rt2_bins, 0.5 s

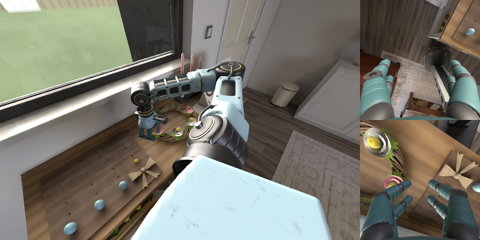R 345 -356 124, -1 -1 -100, -10 99 -1, 32, tips 18 -24 131, 19 24 131, -19 24 132, -19 -24 131. L 346 306 283, 0 0 -100, 0 -100 0, 112, tips 19 66 131, 19 -66 131, -19 -66 131, -19 66 131. Base. Head -67 45. Camera 84 -75 582, 27 -65 -71, -92 -39 0

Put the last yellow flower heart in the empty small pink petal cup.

0 160 190 99 128 128 124 181 128 128 128 128 128 128 128 128 128 128 128 128 128 128 128 128 128 128 0 128 128 128 128 128 128 128 128 128 128 128 128 128 128 128 128 128
